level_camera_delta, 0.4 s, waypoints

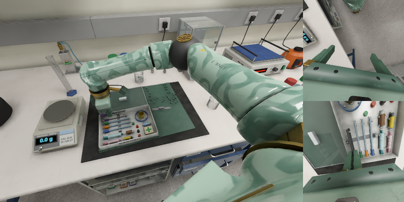R -186 446 343, 0 100 1, 27 0 -96, 4. L -462 270 -67, 1 100 0, -38 0 -92, 110. Base. Camera 507, 0 73 68, 100 0 0

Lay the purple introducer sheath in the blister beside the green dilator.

R501502500500500500496 L500500500 B500500500
